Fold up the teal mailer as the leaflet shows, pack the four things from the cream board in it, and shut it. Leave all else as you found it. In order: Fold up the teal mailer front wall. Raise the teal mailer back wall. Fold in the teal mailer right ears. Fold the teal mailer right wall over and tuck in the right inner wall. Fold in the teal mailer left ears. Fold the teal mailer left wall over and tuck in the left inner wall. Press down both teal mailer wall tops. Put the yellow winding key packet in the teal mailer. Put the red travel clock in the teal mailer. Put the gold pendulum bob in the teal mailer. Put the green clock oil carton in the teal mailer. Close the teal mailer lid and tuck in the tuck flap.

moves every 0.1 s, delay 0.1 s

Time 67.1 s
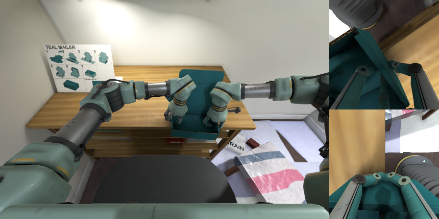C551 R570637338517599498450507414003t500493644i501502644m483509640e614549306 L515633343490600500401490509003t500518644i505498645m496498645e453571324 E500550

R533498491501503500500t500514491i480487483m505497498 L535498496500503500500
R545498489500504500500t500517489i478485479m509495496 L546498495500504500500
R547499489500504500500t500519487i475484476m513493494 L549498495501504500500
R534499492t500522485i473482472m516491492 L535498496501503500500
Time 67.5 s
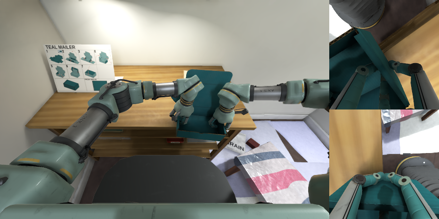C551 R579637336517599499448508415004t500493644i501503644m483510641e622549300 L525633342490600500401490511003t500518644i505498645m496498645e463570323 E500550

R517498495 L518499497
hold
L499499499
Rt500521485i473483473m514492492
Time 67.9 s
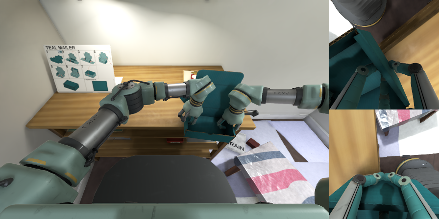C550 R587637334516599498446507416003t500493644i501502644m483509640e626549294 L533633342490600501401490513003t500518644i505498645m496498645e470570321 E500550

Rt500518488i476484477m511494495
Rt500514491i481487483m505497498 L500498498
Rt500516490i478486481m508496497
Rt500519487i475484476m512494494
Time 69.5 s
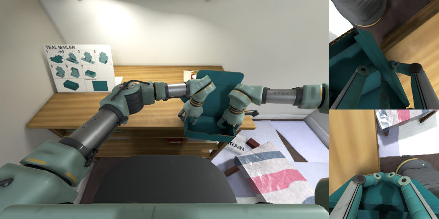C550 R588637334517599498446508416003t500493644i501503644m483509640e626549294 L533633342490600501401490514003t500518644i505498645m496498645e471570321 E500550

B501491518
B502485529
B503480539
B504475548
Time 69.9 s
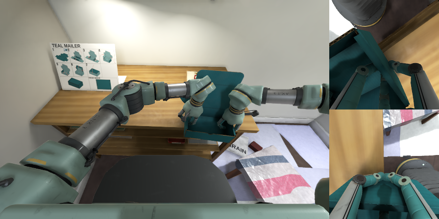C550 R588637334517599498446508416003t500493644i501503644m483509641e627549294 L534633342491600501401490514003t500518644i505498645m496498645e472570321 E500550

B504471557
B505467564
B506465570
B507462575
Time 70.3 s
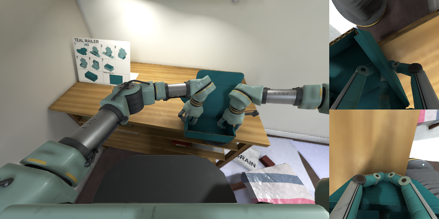C550 R588637334517599498446508416003t500493644i501503644m483509640e626549294 L533633342490600501401490514003t500518644i505498645m496498645e471570321 E500550

B507460579
B507459582
B507458584
B507458582
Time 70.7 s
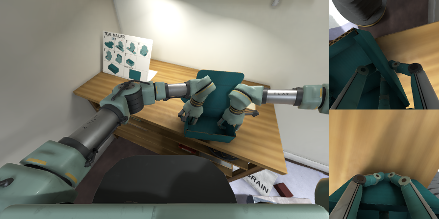C551 R589637333517598498446507416003t500493644i501503644m483509640e628549292 L534633341491600501401491513003t500518644i505498645m496498645e473570319 E500550

B507459579
B507461577
L500500500 B507464573
B506467567
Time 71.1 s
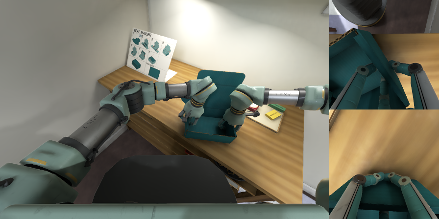C551 R588637333517599498446508416003t500493644i501503644m483509640e628549292 L534632341490600501401490514003t500518644i505498645m496498645e472570320 E500550

B505470560
B504474552
B503478543
B502483534
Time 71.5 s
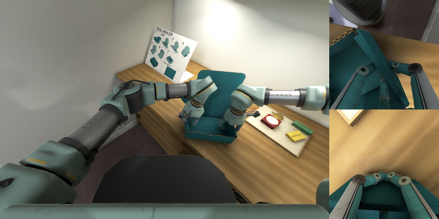C551 R589637332517599498446508416003t500493644i501503644m483509640e629549290 L534632340491600501401491514003t500518644i505498645m496498645e473569319 E500550

B501488524
B501493513
hold
hold
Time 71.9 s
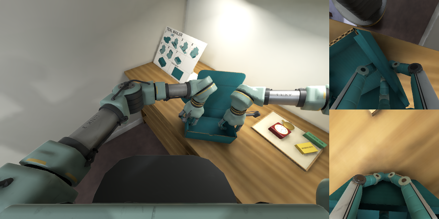C551 R589637332517599498446508416003t500493644i501503644m483509640e629549290 L534632340491600501401491514003t500518644i505498645m496498645e473569319 E500550

hold
hold
hold
L501500499 E499500
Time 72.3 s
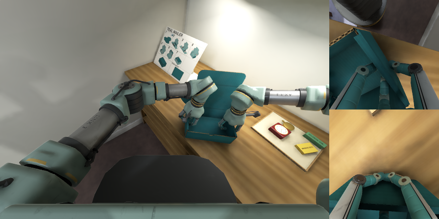C551 R589637332517599498446508416003t500493644i501503644m483509640e630549291 L535632340491600501401491514003t500518644i505498645m496498645e474569319 E500550

L501500499500500500500 E484500
E456498
E421496
E393495
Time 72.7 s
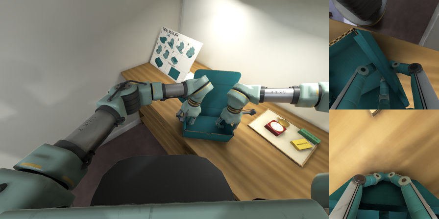C551 R583637337517599499451508413003t500493644i501503644m483509641e626549298 L528632341491600500401491508003t500518644i505498645m496498645e469570317 E497550

L501499498 E382494
Ri473483472 Li470516471 E389495
Rt500520484 Li471516471m530517470 E415496
Ri473484472 Li472516471m529517470
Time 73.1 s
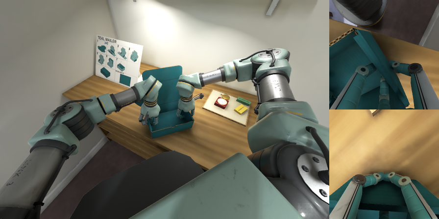C549 R528638361516599507494508400003t500493644i501503644m483509641e584549345 L477633341492600496407491463003t500518644i505498645m496498645e434570293 E470549

Rt500518485
Ri474485472 Li473516472m528517471
Rt500517486i475486473 Li474516472m527517471
Rt500517486 Lm526517471
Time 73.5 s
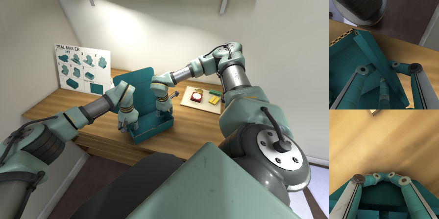C549 R506638364514599509511508401003t500493642i501502643m483509641e563549357 L459633335492600495415491448003t500518644i505498644m496498645e424570280 E461548

Rt500516486i475488474 Li475516472m525517471
Rt500515487m515492492 Li476516473
Rt500513488i478490478m514493493 Lt500485493i487511486m513511486
R502499499t500498497i493500492m506497499 L502499499t500497499i504502499m496502499
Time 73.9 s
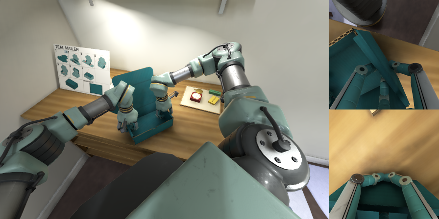C549 R505638364514599509512508401003t500493641i501502642m483509640e563549357 L458633335492600495415491448003t500518644i505498643m496498643e424570280 E460548

R502498499t500478504i518514504m494504505 L502498499t500501500i509500501m491500501
R502497499t500469505i529521506m488507506 L502497499t500503500i510499502m490499502
R502496500t500475505i530520506m486507506 L501496500t500503500i507498502m493499502
Rt500489502i518510502 L501496500t500506500i508495502m492495502
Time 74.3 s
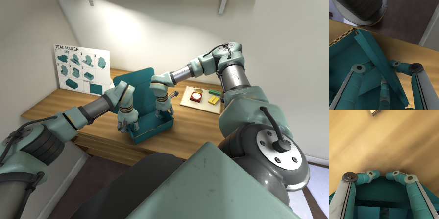C549 R505637363514599509512508401030t500474644i514512645m479512644e563549357 L459633335492600495415491448013t500521645i512497643m489497644e424570280 E460548

R501489500499501502500t500499501i506502500m493504502 L501492499t500517501i517488502m481487502
R500470498496506507500i499498500 L501481497501500499500t500517501i515489502m483488502
R500452498494508511500t500502501i498497500m499501501 L500467496502500497500t500509501m488492501
R501443498493507512500m501500500 L500455496504500494500t500499501i504496501
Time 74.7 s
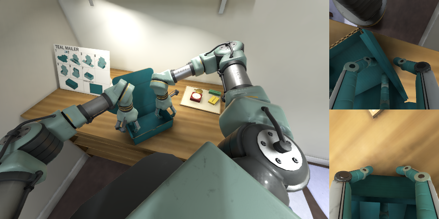C549 R505633363512599508510507401057t500463646i531521647m470517647e565548357 L458630335492600495415491448047t500536646i526488646m474487646e424568280 E460548

R499449497494502510500t500502500i499498499m502499499 L496456495504500493500t500495501m500498500
R492466492496496506500m502499499 L489469491t500496500m501499500
R487486489498493503500t500501500i499498500 L484486490502500497500i500499500
R488502491t500501500 L487502492
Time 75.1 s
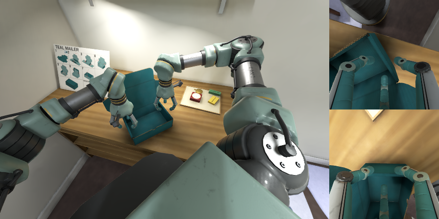C549 R503617362500600501505501400053t500465646i529518647m471517647e574543354 L457617333499600499415499447052t500534647i530484647m470483647e417562278 E460548

R494511495 L494511496i499500500
R500515499t500501500 L500515498m501500500
R503516500 L502515499
R503516499 L502515499i499500500m501500500
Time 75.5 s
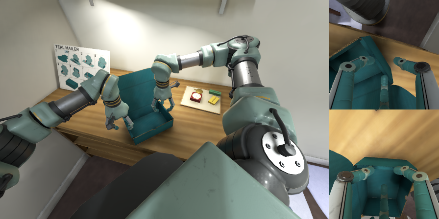C549 R500618360500600500510500400051t500466646i529517647m471517647e572543355 L454619331500600500415500448051t500533647i529484647m470484647e413564275 E460548

R502516499i501499500 L501517499
R502516500t500501500i499498500m503499499 Lm502499500
R502516501t500506499i493496499m508495498 L500516500i500498502m504499501
Rt500512497i486492497m515491495 Lm504498501
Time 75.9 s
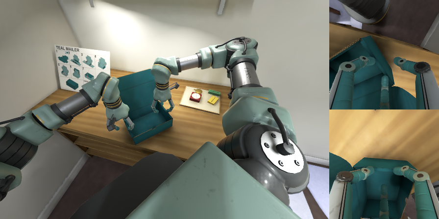C548 R500620361500600501510501400050t500466646i528516645m472516646e570545357 L453620333501600502415502448051t500533647i528485645m469485646e413565277 E460548

Rt500519494i478487492m520488491 Lm505498502
Rt500516496i483489494m514492494 Li500497503
R503512496t500494503i513507505m485509505 L500514499t500504500i504494503m501495502
R508499497496496499500t500476506i527515508m473516508 L496502496498499501500t500510500i509490503m494490502
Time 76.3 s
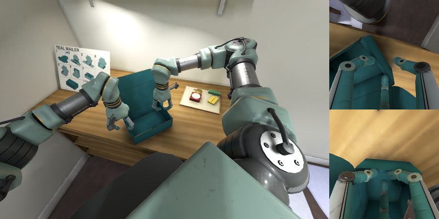C548 R499621363499600503510503401015t500477641i511507639m490506639e570545357 L453620333501600502415502448050t500533647i530486645m470485646e413565276 E460548

R514485499496491499500t500472506i525514506e503487498 L492485492499499499500i511489503m492489502
R524478507497483499500t500472504i523514504e511485495 L486472487501497497500i513490503m491491502
R534476513499476500500i514509501 L481462482503496494500i508495501m493496501
R545482515500468500500t500502499i504502500 L474461473505494491500i500502499m498502499
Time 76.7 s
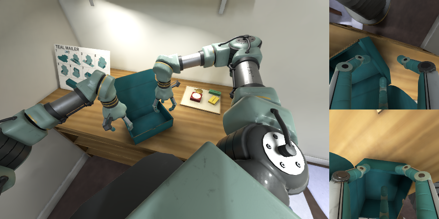C549 R503618362500600500518500402070t500452647i535520647m465520647e574542354 L452616330503600501416503447072t500542646i539476648m464475648e410563273 E460548

R552491517500461500500t500509499i499499500 L468466468506493489500i497504498m500504499
R556498519500457500500t500509500i497498500 L465470469506491487500
R557501522500456500500t500505500 L464471475505489486500i498502499e462512457
R558502523500455500500 L467471485503485484500
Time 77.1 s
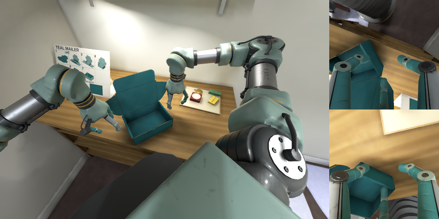C549 R518614367500600500555500417072t500455647i539522647m463521647e588542348 L442605321514599509421516441071t500543646i538478647m462478647e395562261 E460548

R558503523500455500500 L471471494501482482500
R558502522500455500500 L474470504499478480500
R558502522500455500500 L477469511498475478500
R558502522500455499500 L478469516497473477500
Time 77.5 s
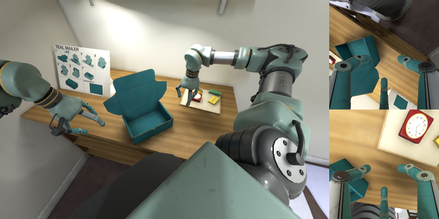C549 R537614375499600500589501454070t500457647i538522647m463521647e601546340 L431594318531594516439532428071t500543646i538478646m462478647e387565250 E460548

R558502522501455499500 L480469518497472477500
R558502522501454500500 L480470519497471477500
R558502521501454500500 L482470518497472478500
R558501521500454500500 L487477514497479483500
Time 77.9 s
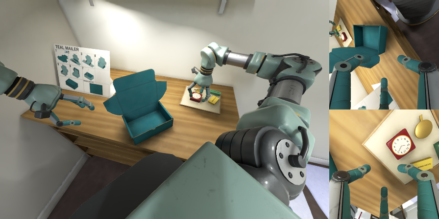C549 R555614383500600500600500503070t500457647i538522647m463521647e609551333 L424584324548584525475541412071t500543646i538478646m462478647e386568248 E460548

R558502521500455499500 L494487508498488490500
R558502522500455500500 L499495503
R557502522500456500500
R543501516500466500500
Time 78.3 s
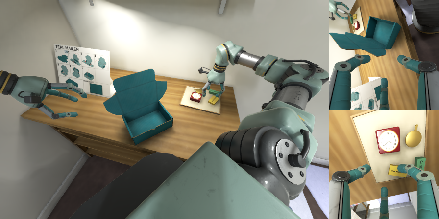C549 R574615390500600500585501552070t500457647i538522647m463521647e613554329 L420578328555577533498541409071t500543646i538478646m462478647e387569248 E460548

R525500508
hold
R503500500
hold
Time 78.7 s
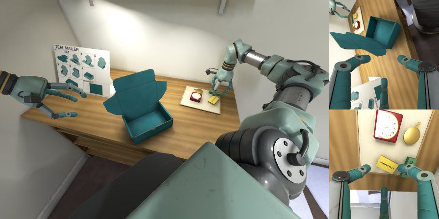C549 R585615394500600499566501575070t500457647i538522647m463521647e613555328 L420578328555576533498541409071t500543646i538478646m462478647e386569248 E460548

hold
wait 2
R502501500 L504499499
R503501500
hold
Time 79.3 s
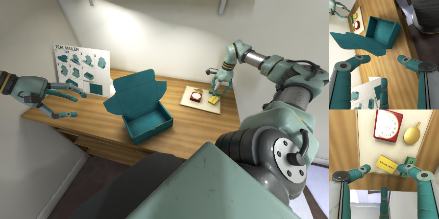C549 R585615394500600499566500575070t500457647i538522647m463521647e613555328 L420578328555577533498541409071t500543646i538478646m462478647e387569248 E460548

L503500499
hold
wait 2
R501516500
R500532500501502500500
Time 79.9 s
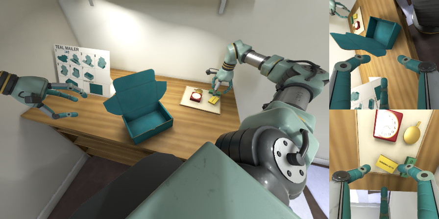C549 R585616394500600499566500575070t500457647i538522647m463521647e613555328 L421578328555577533498541409071t500543646i538478646m462478647e387569248 E460548

R499542500
R500541500
R500534499
R501527499
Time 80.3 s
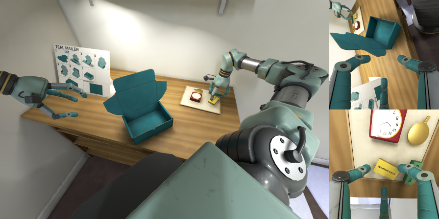C549 R584627395500600500567500574070t500457647i538522647m463521647e612555329 L421578328555577533498541409071t500543646i538478646m462478647e387569248 E460548

R501520499
R502516499
R502510500
hold
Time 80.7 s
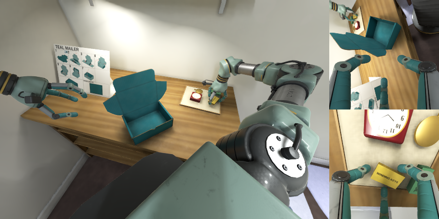C549 R584635394500600500568500574070t500457647i538522647m463521647e611554331 L421578328555577533498541409071t500543646i538478646m462478647e387569248 E460548

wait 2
R501500499
hold
Rt500508500i493496500m508495500
R501500500t500512500i490494500m511493500
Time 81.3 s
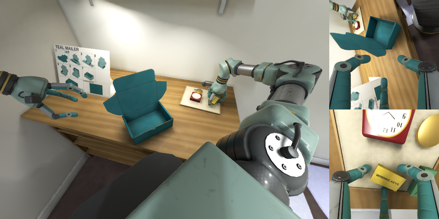C549 R584636394500600500568500574069t500457647i537521647m464521647e611554331 L421578328555577533498541409071t500543646i538478646m462478647e387569248 E460548

Rt500512500i489494500m511493500
Rt500511500i490494500m505497500
Rt500501499i498499499m503498498
Rt500504498i494497498m508496497
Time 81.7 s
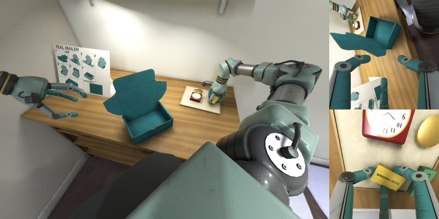C549 R584636395500600500568500574049t500469647i529516648m471516648e611554331 L421578328555577533498541409071t500543646i538478646m462478647e387569248 E460548

Rt500506497i490495496m513493495
Rt500508497i488494496m514493495
hold
hold
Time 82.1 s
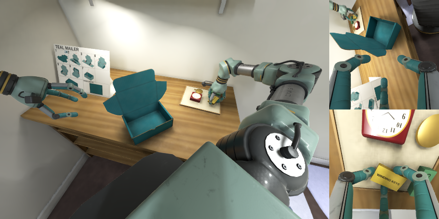C549 R584636395500600500568500574047t500469646i529516647m473515646e610554331 L421578328555577533498541409071t500543646i538478646m462478647e387569248 E460548

Rt500507498i488495496m512493496
hold
hold
hold
R501485499
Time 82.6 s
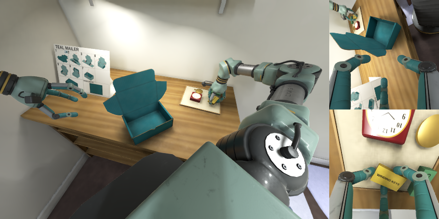C549 R584636395500600500568500574047t500469646i528516646m473515646e610554331 L421578328555577533498541409071t500543646i538478646m462478647e387569248 E460548

R499471498500502500500
R492460496500505500500
R485459492499509500500
R474462487499515500500
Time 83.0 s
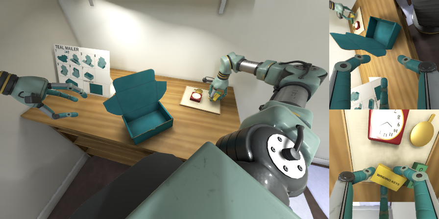C549 R583627394500600500570500572047t500469646i528516646m473515646e612555329 L421578328555577533498541409071t500543646i538478646m462478647e386569248 E460548

R466466483499520500500
R460471480500523500500
R458476479500524500500
R458484479500524500500
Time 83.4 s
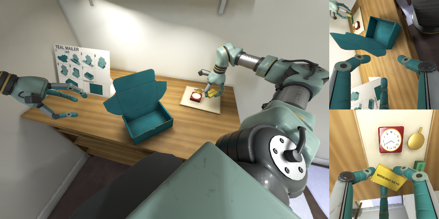C549 R571616388500600500584500554047t500469646i528516646m473515646e613554329 L421578328555577533498541409071t500543646i538478646m462478647e387569248 E460548

R458491479500524500500
R458497479500524501500i488496496m513495496
R457499479500524501500
R458500479499524501500
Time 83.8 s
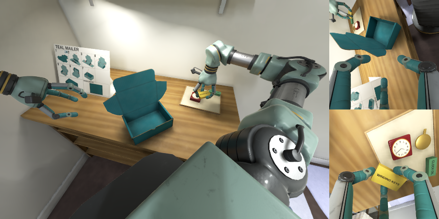C549 R557613382500600500596500529047t500469646i528516646m473515646e610552331 L421578328555577533498541409071t500543646i538478646m462478647e387569248 E460548

R458499479499524501500
R458499479499525500500
R458499479500525500500
R457499479500525500500
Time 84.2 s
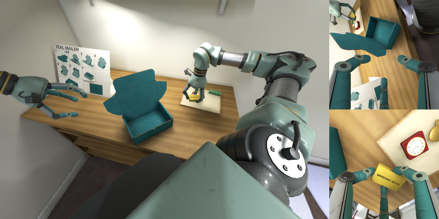C549 R542612375500600500600500502047t500469646i528516646m473516647e605550336 L421578328555577533498541409071t500543646i538478646m462478647e387569248 E460548

R458500478500524501500
R458499479500524501500e464489525
R458499479500525501500
R458499479500525500500
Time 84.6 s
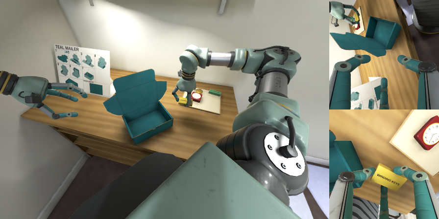C549 R527612368500600500597500475047t500469646i528516646m473516647e597548343 L421578328555577533498541409071t500543646i538478646m462478647e387569248 E460548

R458499479500525500500
R457500479500524500500
R457499479500524501500
R458499479500525501500
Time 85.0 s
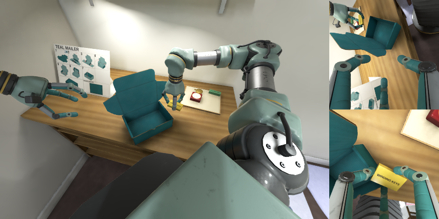C549 R513612361501600500586500449047t500469646i528516646m473516647e586545349 L421578328555577533498541409071t500543646i538478646m462478647e387569248 E460548

R458499479500525501500
R458499479500525500500
R459501479499524500500
R464507482499521500500
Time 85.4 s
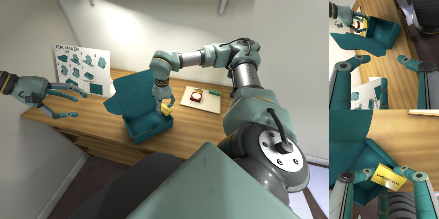C549 R498612354500600500568500427047t500469646i528516646m473516647e573545355 L421578328555577533498541409071t500543646i538478646m462478647e387569248 E460548

R471516485500517501500
R481530490500511501500
R491542494500506501500i487497496e475521505
R498548498e481525503 Le501500501
